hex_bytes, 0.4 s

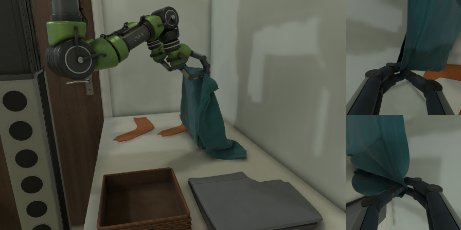R 112 123 952, 79 56 25, 53 -83 17, 0, tips 0 -7 141, 12 9 146, -12 8 145. L 34 121 1204, 79 56 25, -53 83 -17, 0, tips 0 2 141, 12 -7 145, -12 -2 143. Base. Camera 469, -1 28 96, 100 3 0

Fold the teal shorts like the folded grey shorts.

80853E7708E87FD802FFF800800800800800800800800800803AC377A71B7FF7FFFFF800800800800800800800800800800800800
